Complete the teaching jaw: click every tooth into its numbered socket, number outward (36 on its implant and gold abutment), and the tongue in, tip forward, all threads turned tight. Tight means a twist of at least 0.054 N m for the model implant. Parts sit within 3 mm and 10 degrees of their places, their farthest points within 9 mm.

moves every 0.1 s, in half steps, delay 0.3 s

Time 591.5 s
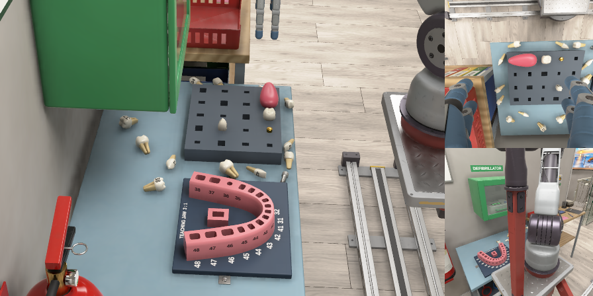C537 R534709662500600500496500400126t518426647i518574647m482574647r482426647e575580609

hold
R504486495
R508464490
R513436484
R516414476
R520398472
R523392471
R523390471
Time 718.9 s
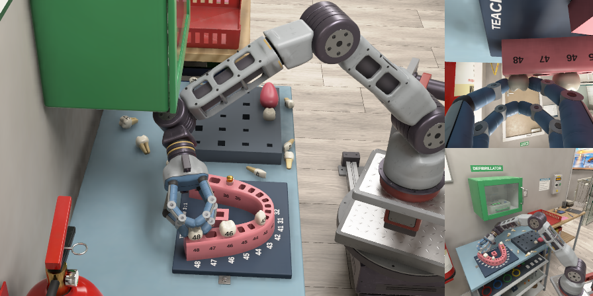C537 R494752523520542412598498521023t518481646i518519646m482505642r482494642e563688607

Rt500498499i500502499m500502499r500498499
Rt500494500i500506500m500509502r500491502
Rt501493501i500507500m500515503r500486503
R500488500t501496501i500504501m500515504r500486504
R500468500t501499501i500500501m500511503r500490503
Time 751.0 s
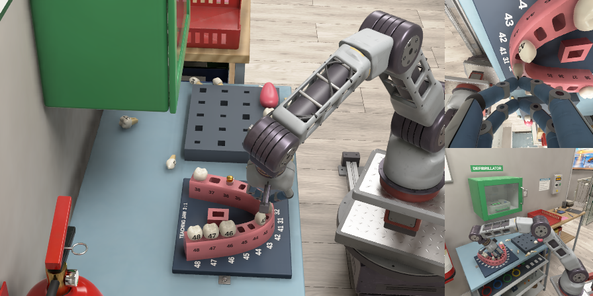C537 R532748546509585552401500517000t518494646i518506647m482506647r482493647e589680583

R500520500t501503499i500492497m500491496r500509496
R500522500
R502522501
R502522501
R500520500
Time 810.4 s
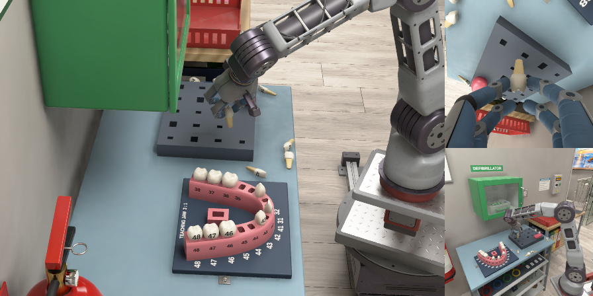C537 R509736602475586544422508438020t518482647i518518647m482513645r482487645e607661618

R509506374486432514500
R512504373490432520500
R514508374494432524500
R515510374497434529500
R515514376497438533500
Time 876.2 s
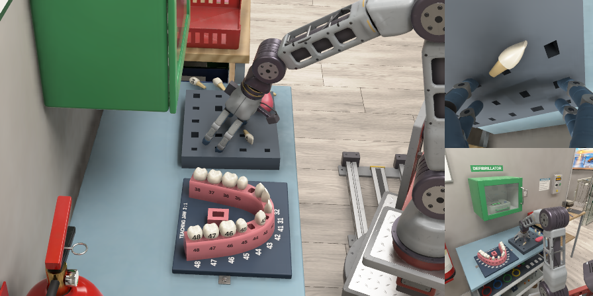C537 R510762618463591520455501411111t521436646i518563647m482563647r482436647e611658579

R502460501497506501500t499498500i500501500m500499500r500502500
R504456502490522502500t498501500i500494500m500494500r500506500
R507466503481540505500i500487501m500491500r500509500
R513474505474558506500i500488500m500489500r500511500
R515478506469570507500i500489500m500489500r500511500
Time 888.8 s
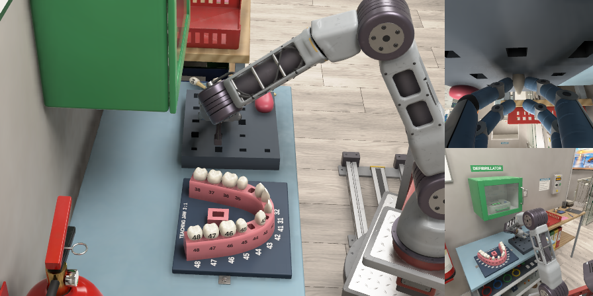C537 R506758634501562579400500502013t518485646i518514646m482511646r482488645e584667577

R500440500m500498500r500502500
R503438493502502501500t500505499
R518448462503506499500i500493498
R530460428503510499500t500505498m500497499r500503499
R537466407503512499500t500506498i500492497
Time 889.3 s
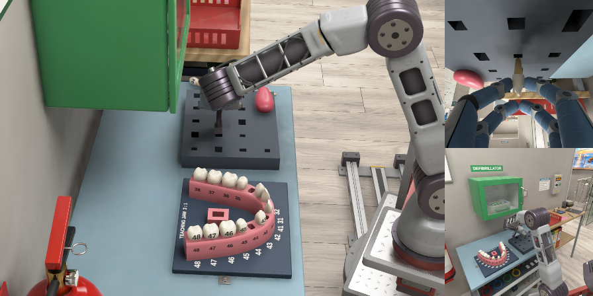C537 R507746633502561579400500502012t518486646i518514646m482507644r482492644e590665576

R539466397499512497500
R537470390494512498500
R534474386494514500500
R524484384495518502500
R517492381494518504500
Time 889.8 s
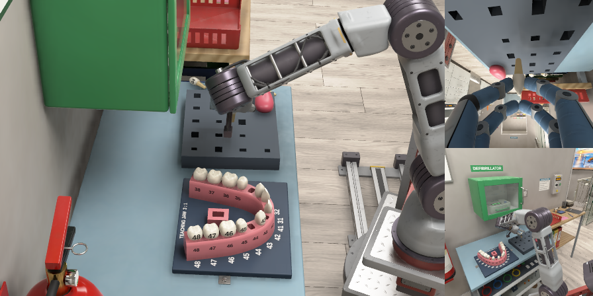C537 R516736609510562578401501511011t518487646i518514646m482506644r482493644e597662569

R511498379496518505500
R511496379498518504500
R516496379499516502500
R519494380500516500500
R524496380499518497500
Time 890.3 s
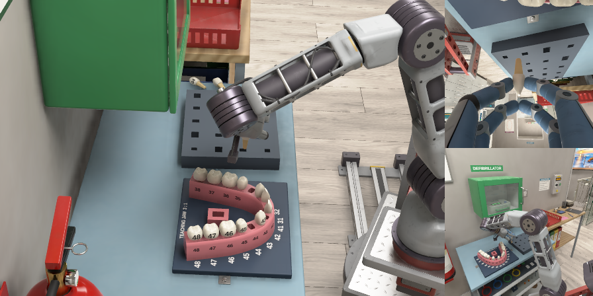C537 R522733577519565574404498526011t518487646i518514646m482506644r482493644e595664560

R527506383500518496500
R525524398502520494500
R521542418505522493500
R513550449504518495500
R505546478
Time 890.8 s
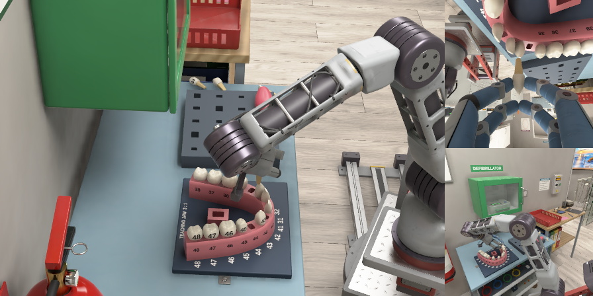C537 R529734547531564571409500540011t518487646i518514646m482506644r482493644e588669548

R502528496500504500500
hold
hold
hold
R500510500t500513494i500480491m500486493r500514493
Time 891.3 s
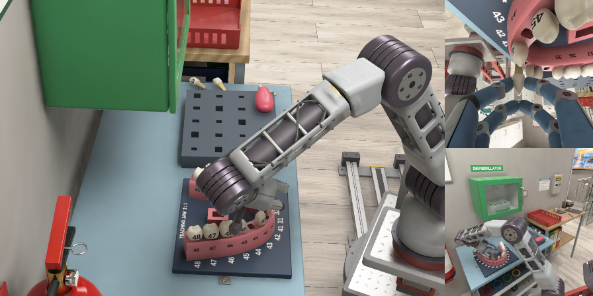C537 R531743540539561569412501548011t518487646i518514646m482506644r482493644e583673543

R500518500497500501500t500524487i500465480m500472482r500528483
R500526500t500532479i500455467m500462470r500538471
R500528500
R500532500t500532480
R500530500t500531481
R500524500
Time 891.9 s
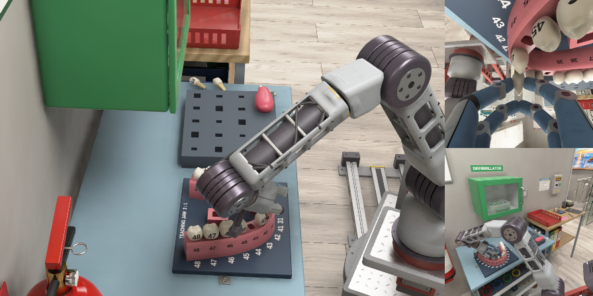C537 R531747540538562568412501548008t518488645i518512646m482504643r482495643e582673542

R500518500499500502500
R500518500
R500524500
R498526499
R498526499
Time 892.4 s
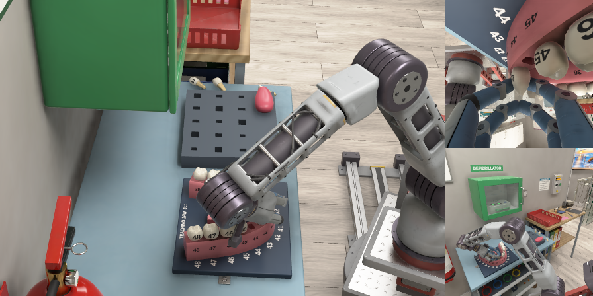C537 R531752540538563568412500548008t517489645i518513646m482504643r482495643e581674542

hold
R498526499
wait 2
R498514499t501517492i500474487m500479488r500521488
R498502499t501500500i500499500m500499500r500501500
R500498500t500499500i500500501m500501500r500499500
R500496500i500501500
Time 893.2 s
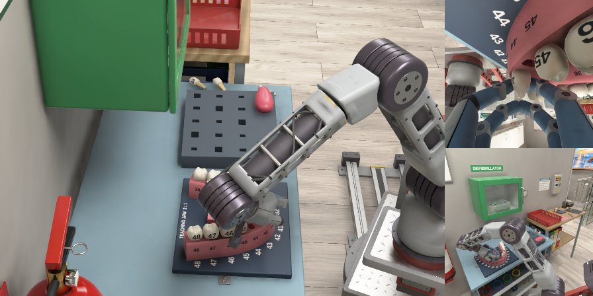C537 R531753540538563568413500548009t516488645i518513646m482504643r482495643e581674542

Rt500500499m500500499r500500499
Ri500500499
Rt500496500i500504499m500504500r500496500
Rt501493501i500506500m500510502r500491502
Rt501493501m500511502r500490502
Rt501497501i500503501m500509502r500491502
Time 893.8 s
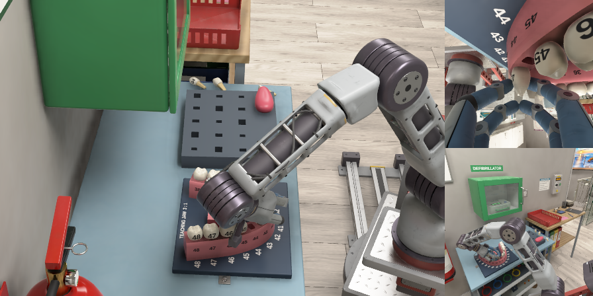C537 R531752540538563568412501548014t517485645i518515646m482507644r482492644e581674542

R500488500m500506501
R500466500
R499452517496496498500t501498500i500502500m500504500r500496501
R502452548489490495500
R503452581480486492500m500502500
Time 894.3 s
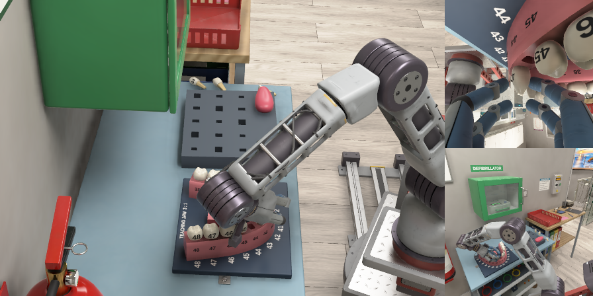C537 R531750540538563568412501548026t518479646i518521647m482519646r482481646e582673542

R503452603474480489500
R504456614473476491500r500499500
R505464619473474491500
R506474622472472490500
R505482623472472490500
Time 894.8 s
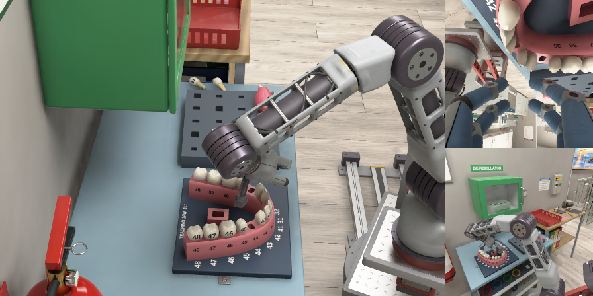C537 R531737558534571562408513536029t519477646i518522647m482522646r482478647e595664557

R505486623473470493500
R503492623474468496500
R503496623474468496500
R503500623476468496500
R503502623476466496500
